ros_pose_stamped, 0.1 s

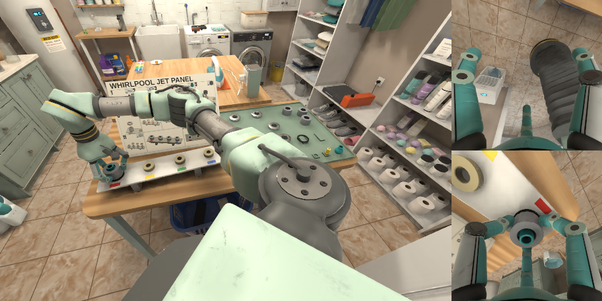R 582 -196 88, 0 0 -100, 46 89 0, 45, tips 0 -30 147, 26 14 146, -26 16 146. L 483 88 262, 0 0 -100, 0 -100 0, 142, tips 0 82 147, 71 -41 147, -71 -41 147. Base. Head -59 45. Camera 68 -71 556, 36 -61 -71, -86 -51 0
right_pose: {position: {x: 0.5817, y: -0.1955, z: 0.0880}, orientation: {x: -0.238, y: -0.971, z: 0.000, w: 0.002}}
right_gripper: {position: 0.0445}
right_thumb: {thumb_x: 0.0000, thumb_y: -0.0300, thumb_z: 0.1469}
right_index: {index_x: 0.0263, index_y: 0.0144, index_z: 0.1463}
right_middle: {middle_x: -0.0265, middle_y: 0.0157, middle_z: 0.1461}
left_pose: {position: {x: 0.4827, y: 0.0883, z: 0.2617}, orientation: {x: -1.000, y: 0.000, z: 0.001, w: 0.001}}
left_gripper: {position: 0.1421}
left_thumb: {thumb_x: 0.0000, thumb_y: 0.0820, thumb_z: 0.1466}
left_index: {index_x: 0.0711, index_y: -0.0410, index_z: 0.1465}
left_middle: {middle_x: -0.0711, middle_y: -0.0410, middle_z: 0.1465}
base: {forward: 0.0000, left: 0.0000, turn_left: 0.000}
head: {pan: -1.034, tilt: 0.785}

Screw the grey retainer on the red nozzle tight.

right_pose: {position: {x: 0.5825, y: -0.1954, z: 0.0875}, orientation: {x: -0.482, y: -0.876, z: 0.002, w: 0.000}}
right_gripper: {position: 0.0453}
right_thumb: {thumb_x: 0.0000, thumb_y: -0.0310, thumb_z: 0.1469}
right_index: {index_x: 0.0273, index_y: 0.0154, index_z: 0.1463}
right_middle: {middle_x: -0.0275, middle_y: 0.0167, middle_z: 0.1461}
left_pose: {position: {x: 0.4833, y: 0.0885, z: 0.2612}, orientation: {x: -1.000, y: 0.000, z: 0.000, w: 0.000}}
base: {forward: 0.0000, left: 0.0001, turn_left: 0.000}
